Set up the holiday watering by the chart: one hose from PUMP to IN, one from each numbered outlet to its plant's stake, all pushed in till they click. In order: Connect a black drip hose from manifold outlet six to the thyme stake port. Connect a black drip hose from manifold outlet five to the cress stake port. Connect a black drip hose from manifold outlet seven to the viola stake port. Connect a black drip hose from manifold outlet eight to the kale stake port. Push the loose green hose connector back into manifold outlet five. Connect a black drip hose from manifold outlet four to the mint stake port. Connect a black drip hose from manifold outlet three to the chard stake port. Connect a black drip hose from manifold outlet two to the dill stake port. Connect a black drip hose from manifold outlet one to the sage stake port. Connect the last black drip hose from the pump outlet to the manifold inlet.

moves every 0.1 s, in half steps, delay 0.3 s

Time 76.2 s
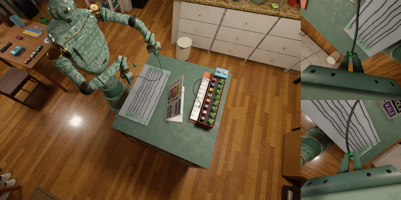C565 R439740396507598480565480426013e379691362 L495741469524596512404525487013e446696525

R551418577526518468500 L564418468456476490500
R552416574527518465500 L565416470457474489500
R550416572527518465500 L562414469457474489500
R550416572528518467500 L560416471457476489500
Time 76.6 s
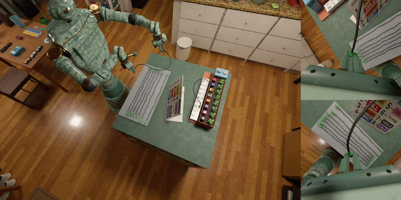C565 R450723412529596497550483415013e384688367 L508724463530595487410523462013e448690524

R548418569526518468500 L560418473458476491500
R545424564525516469500e526500543 L555424474461478491500
R534442550518514477500e519502533 L543442478471482491500
R522462531513510483500 L529460486481488494500
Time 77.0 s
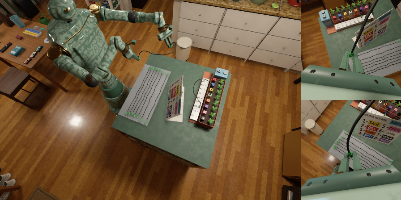C565 R462703430553584511532492406013e389685373 L523704456542583463422512438013e449684521

R511480515 L512480493490494497500
hold
hold
hold
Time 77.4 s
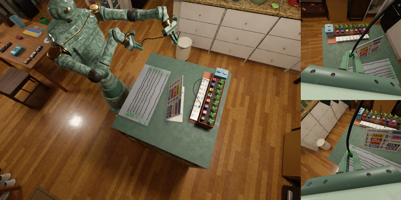C565 R469691441568572515522500402013e394684380 L533691452551571452431501428013e449678516

hold
hold
hold
R497500500
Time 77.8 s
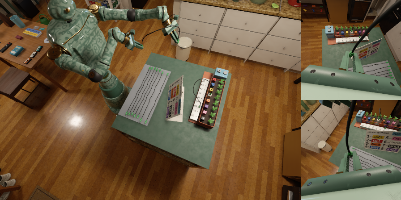C565 R470690441569571516521501402013e394684381 L533690452552570451432500427013e449678516

hold
hold
hold
hold
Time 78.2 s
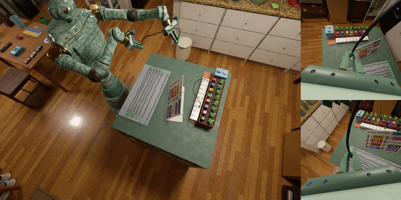C565 R470690441569571516521501402013e394684381 L533690452552570451432500427013e449678516

hold
hold
B500501499
B500506498
B501513495
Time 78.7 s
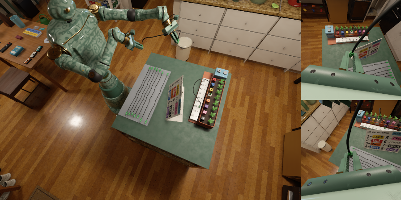C565 R470690441569571515521501402013e394684381 L533690452552570451432500427013e449678516

L501500504 B501519492
B501526489
B502532487
L498498501 B502538485
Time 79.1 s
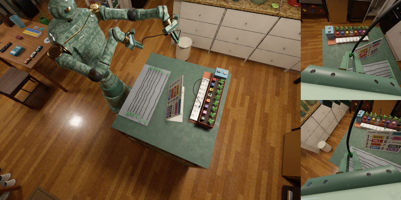C565 R471690442569571515520501402013e394684383 L534690452551570451431500428013e450678518

B502543483
B503548481
B504552479
B504554478
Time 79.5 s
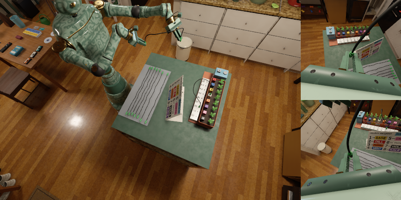C565 R476690450570571512516501401013e396684392 L540690458549570449428500431013e457678525

B503556477
B503558477
B504559476
B504559476
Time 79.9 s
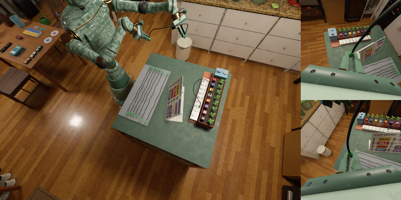C565 R483690460570571508511501401013e401684408 L547690464547570446424500435013e470678537

R502500499 B504558477
B504555478
B503552479
B503549480
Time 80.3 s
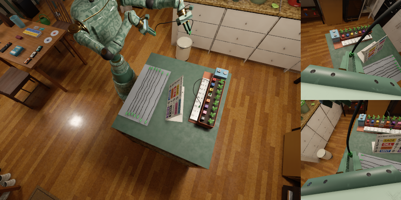C565 R494690474570571503503501400013e408684426 L559690473542570443419500441013e485678550

B503545482
B502540484
B501534487
B501528489
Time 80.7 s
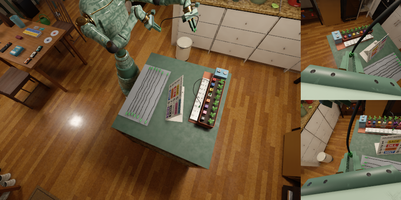C565 R504690484571571498497501400013e415684442 L568690479539570440416500446013e500678561

B501522491
B501515494
B501508497
B500505496
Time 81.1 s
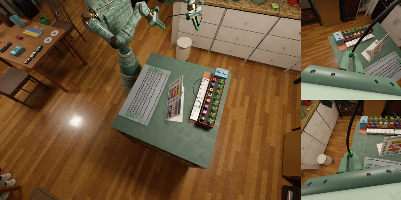C565 R510690490570571496493500400013e420684453 L574690483536570439414500449013e510678568

B498508488
B496515476
B494523463
B493530451
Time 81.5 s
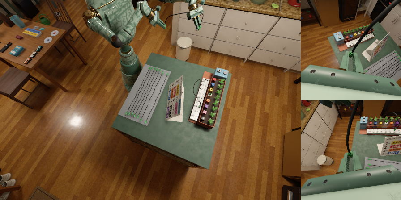C565 R512691491570571495492501400013e421684456 L576690483535570438413500450013e513678570

B493537442
B492542435
B491544430
B491545428
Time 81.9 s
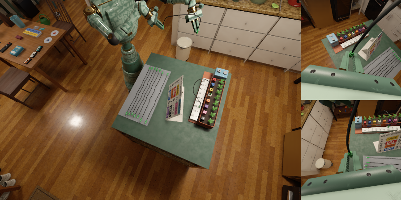C565 R507690488569571486480501402013e415684462 L570690472528570435408500461013e518678566

B491546429
B491544432
B492539438
B493534447
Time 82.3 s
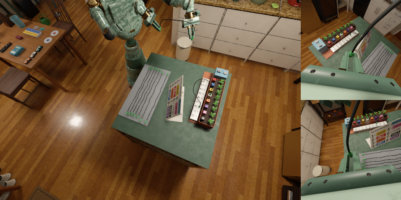C565 R500690484565571473461501408013e404684477 L558690455514570430402500481013e526678558

B494527458
B495520469
B497511482
B499505492
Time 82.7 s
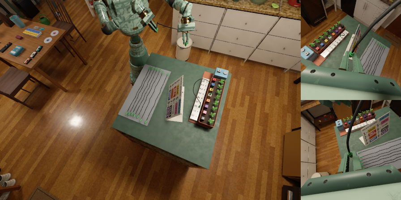C565 R494690481559571462445501416013e398684492 L546690444502570429400500498013e532678550

B498505491
B495509481
B493515469
B491521459
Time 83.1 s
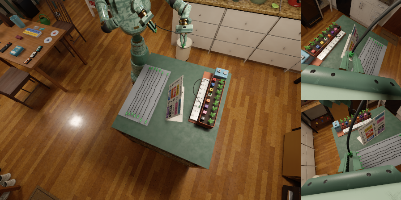C565 R492690481557571459441501419013e396684497 L542690441498570429400500503013e534678547

B488526449
B486530441
B485534433
B485537427
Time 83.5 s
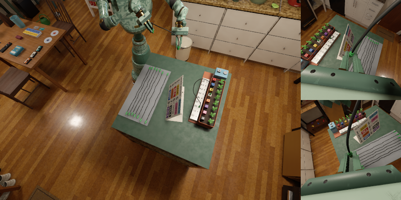C565 R486690481554571454435501424013e392684505 L533690436492570429401500511013e534678543

B484540422
B483542419
B482542418
B483541419
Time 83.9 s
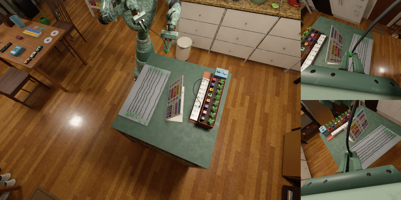C565 R472690483543571444420501440013e387684524 L508690429477570433405500532013e533678534

B483540421
B484539425
B485536431
B486532438
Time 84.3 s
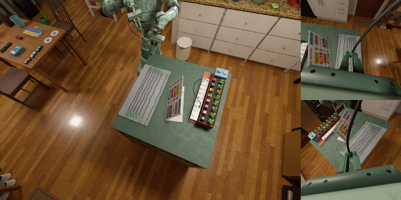C565 R459690488528571435408501461013e385684548 L481690428462570440416500554013e529678524

B488528446
B490523455
B492517465
B494512476
